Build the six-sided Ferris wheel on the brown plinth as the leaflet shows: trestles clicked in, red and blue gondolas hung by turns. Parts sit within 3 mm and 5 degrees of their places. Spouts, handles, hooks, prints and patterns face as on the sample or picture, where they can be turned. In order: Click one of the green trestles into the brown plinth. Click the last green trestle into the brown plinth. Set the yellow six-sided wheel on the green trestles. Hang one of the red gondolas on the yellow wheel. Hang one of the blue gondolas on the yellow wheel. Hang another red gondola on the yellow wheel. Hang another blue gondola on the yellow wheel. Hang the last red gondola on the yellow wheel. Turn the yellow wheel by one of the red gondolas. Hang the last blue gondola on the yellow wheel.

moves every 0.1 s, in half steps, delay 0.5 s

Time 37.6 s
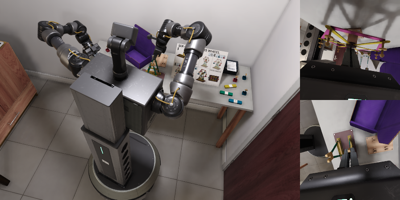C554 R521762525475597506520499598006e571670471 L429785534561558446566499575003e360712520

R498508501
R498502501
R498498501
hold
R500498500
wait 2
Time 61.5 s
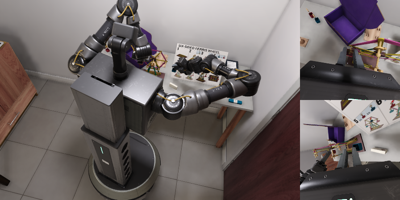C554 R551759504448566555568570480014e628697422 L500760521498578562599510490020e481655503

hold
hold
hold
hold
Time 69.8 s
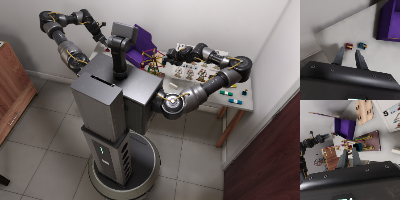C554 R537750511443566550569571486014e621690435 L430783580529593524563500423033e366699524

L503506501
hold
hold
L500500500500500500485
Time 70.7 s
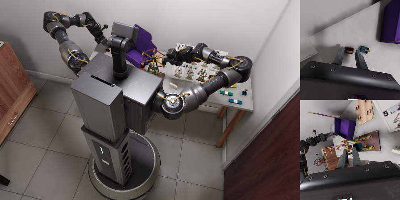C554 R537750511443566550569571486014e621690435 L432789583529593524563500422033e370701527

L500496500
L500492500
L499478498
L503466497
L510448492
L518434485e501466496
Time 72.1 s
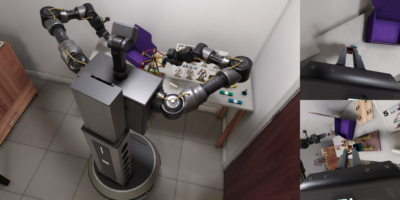C554 R537750511443566550569571486014e621690435 L440768577529593524563500422021e369693526

L566438427498492501500
L568440425500488500500
L569444424500482500500
L571452423498478501500e583422497
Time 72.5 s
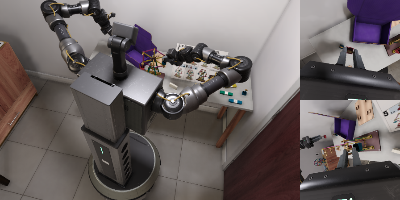C554 R537750511443566550569571486014e621690435 L452753565529593524563500422021e374684527

L575458422497476499500e596410485
L575464422500474500500e607406473
Re497492499 L577472421500474500500e617418471
L581480422500472500500e626430468
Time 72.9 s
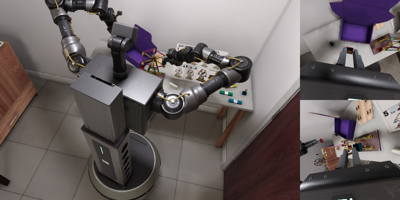C554 R537750512443566550569571486014e621690435 L465740550528593526567501426021e384673528

L586490429497470499500e633446468
L590500434497468499500e640460464
L592510442499466498500
L592520448500466500500
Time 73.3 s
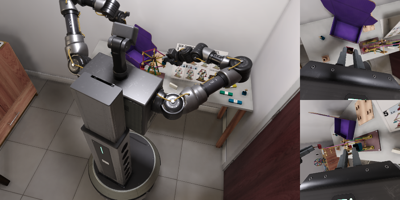C554 R537750511443566550569571486014e621690435 L480732535523593530579501439021e403656525

L588526460500468500500
L580530469500472500500
R500500500 L561528482499480498500
L543520490499488498500
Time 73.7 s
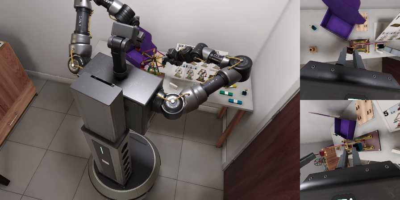C554 R537750511443566550569571486014e621689435 L497731521516593534590500456021e429644519

L524512496
L512506498
hold
hold
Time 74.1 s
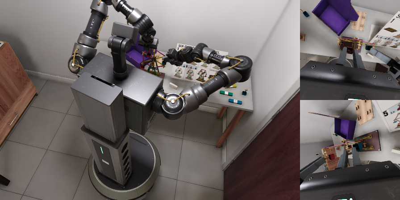C554 R537750511443566550569571486014e621689435 L514736513508593536597501476021e456644511

hold
hold
hold
hold
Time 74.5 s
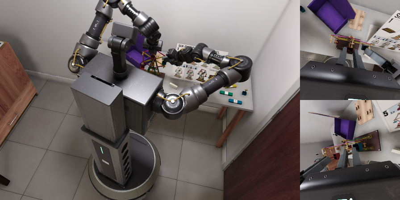C554 R537750511443566550569571486014e621689435 L519738512507593536598500480021e464647510

hold
L499500503
L501500508
L504502511
L505502515
L504502518
L503500516e498500501
L502502512e499498498
L503504508
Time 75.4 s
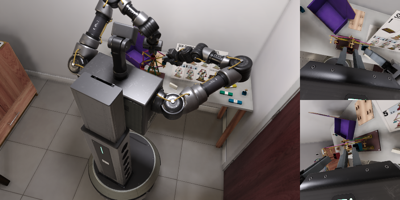C554 R537750511443566550569571486014e621689435 L519738512508593536598500480021e464647510

L501504504
R500500500 L501506502
hold
hold
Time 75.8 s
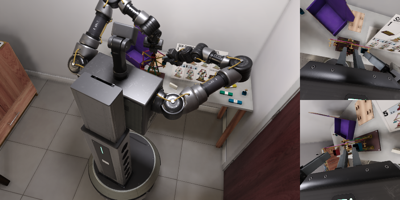C554 R537750511443566550569571486014e621689435 L520739516508593536598500480021e463648511

hold
R500500500500500500510
hold
hold
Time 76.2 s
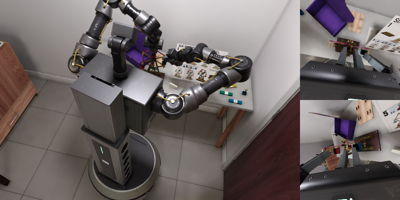C554 R537750511443566550569571486014e621689435 L520739517508593536598500480021e463648511

hold
hold
hold
R500498500
R503496497
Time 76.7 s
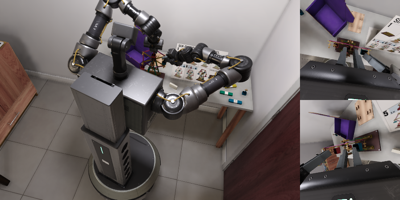C554 R537750511443566550569571486024e621689435 L520740517508593537598500480021e463648511

R508488493
R516480484
R525472479500504500504
R531470479501512502500
R532470489501526504500
R535476503502542506500
R539480516503554508500 L498500501
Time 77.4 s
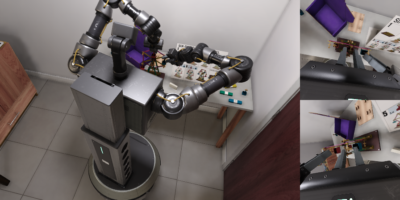C554 R538749511443566550569571486024e621689434 L520740517508593537598500480021e463648511

R548484524501560508500e493472498 L496502501
R558486527501564508500e487464506 L488502502
R568486526503564508500e479460513 L479504505
R578488525503566508500 L466508507
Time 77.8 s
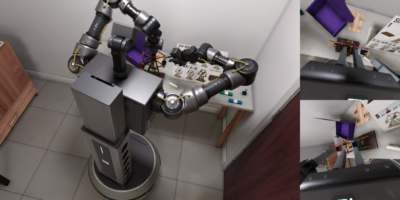C554 R543743507447565555567572480024e624686427 L520740517508593537598500480021e463648511

R587492521503566508500 L461512509
R594498517503566508500 L458518508
R601504511503566508500 L459522510
R609510504503566508500e468458525 L461528509
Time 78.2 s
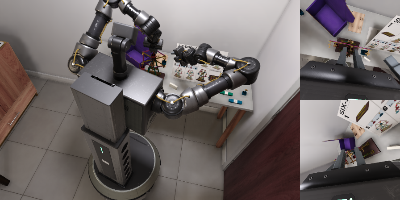C554 R553740511469562572551575457028e623682426 L519740517508593537598500480021e463648511

R613516496501566508500 L463530508
R619522490501566508500 L468530506
R621530483501566508500 L475528506
R623536478503562508500 L484522503
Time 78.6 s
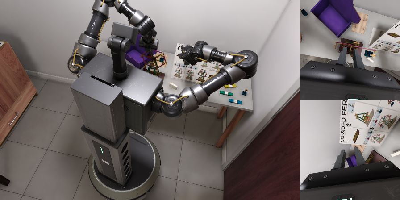C554 R569738515500559581523578442028e619675429 L512741518508593537598500480021e458648515

R620540475502560506500e493514523 L490514501
R621544470500560506500e496518520 L494506500
R618546467501558508500e501524516
R616550463501558508500e510534511
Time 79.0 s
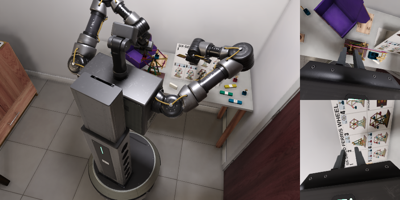C554 R591741515532559574491580440028e614669433 L505747520508593536598500480021e454651519

R618556461500556506500e511542513
R618558461500556506500e511546513
R614558462501556508500e509546514
R609558461503556508500
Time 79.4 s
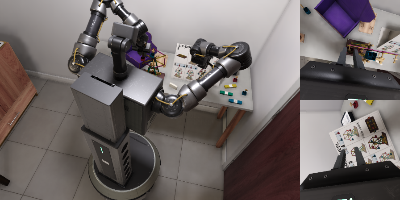C554 R615748511556560557464579451028e613671437 L502750520508593536598500480021e453653521

R603558461503556508500
R599560463501558508500
R593558463501558508500
R578554468503554508500
